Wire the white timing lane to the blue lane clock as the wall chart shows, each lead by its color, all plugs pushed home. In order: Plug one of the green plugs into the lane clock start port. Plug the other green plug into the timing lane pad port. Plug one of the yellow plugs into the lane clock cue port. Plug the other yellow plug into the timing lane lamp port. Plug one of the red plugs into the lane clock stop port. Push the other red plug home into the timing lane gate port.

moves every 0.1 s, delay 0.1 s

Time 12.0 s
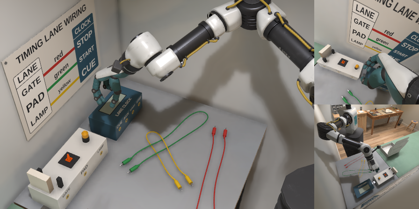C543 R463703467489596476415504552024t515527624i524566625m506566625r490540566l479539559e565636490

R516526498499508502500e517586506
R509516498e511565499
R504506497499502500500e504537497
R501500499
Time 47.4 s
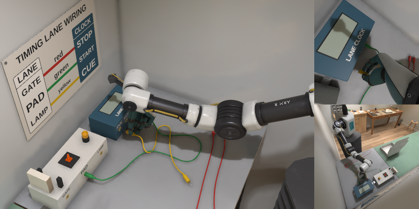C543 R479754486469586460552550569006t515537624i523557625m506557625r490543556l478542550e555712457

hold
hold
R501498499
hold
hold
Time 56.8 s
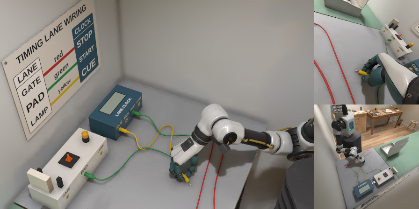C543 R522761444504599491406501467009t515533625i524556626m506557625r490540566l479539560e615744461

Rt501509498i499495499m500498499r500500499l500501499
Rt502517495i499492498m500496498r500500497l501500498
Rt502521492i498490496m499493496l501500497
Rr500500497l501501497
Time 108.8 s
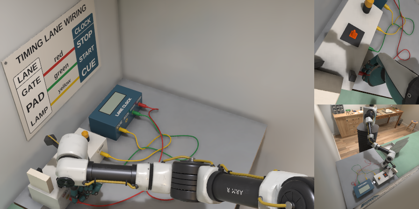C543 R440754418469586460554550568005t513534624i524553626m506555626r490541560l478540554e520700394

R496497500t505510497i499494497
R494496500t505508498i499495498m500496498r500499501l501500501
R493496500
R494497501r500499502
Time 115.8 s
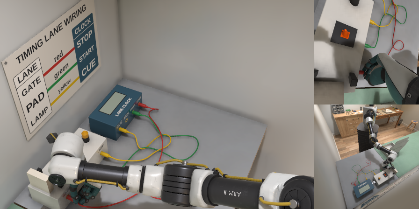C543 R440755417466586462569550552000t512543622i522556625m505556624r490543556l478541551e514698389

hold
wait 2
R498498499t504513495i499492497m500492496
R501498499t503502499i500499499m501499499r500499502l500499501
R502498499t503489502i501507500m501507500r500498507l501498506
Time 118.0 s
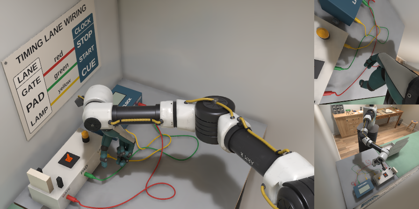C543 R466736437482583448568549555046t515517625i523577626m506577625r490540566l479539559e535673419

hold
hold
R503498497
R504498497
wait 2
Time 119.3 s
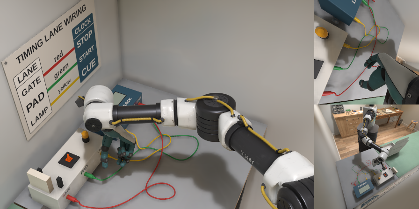C543 R467736437482583448568549555046t515517625i523577626m506577625r490540566l479539559e535671420

done
